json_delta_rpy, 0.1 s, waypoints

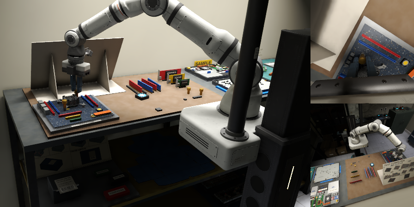R 563 466 937, 3 2 -100, -79 -62 -3, 19. Base. Camera -696 832 1430, 78 -48 -39, -50 -86 6

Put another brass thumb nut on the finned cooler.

{"arm": {"position": {"x": 0.2, "y": 0.0, "z": -1.4}, "rotation": {"roll": 0.7, "pitch": 1.3, "yaw": -37.7}, "grip": 0.13}, "base": {"forward": 0.1, "left": 0.1, "turn_left": 0.0}}
